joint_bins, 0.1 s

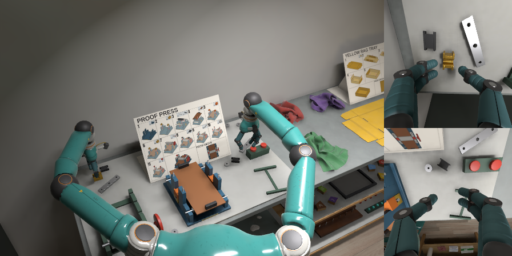R joints 130 48 -78 57 -78 102 -79, 630 -148 154, 1 0 -100, 48 -88 0, 40, tips 0 -29 145, 12 27 146, -12 28 147. L joints 115 92 -87 69 -76 91 -150, 540 525 64, 0 0 -100, -89 -46 0, 40, tips 0 29 145, 12 -28 146, -12 -28 146. Torso joints 373. Base. Camera -531 54 1177, 78 3 -63, 3 -100 0

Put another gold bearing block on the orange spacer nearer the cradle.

128 128 128 128 128 128 128 81 128 128 128 128 128 128 128 128 128 124 128 127 131 128 122 133 44 128 122 128 128 134 128 128 134 128 128 128 128 128
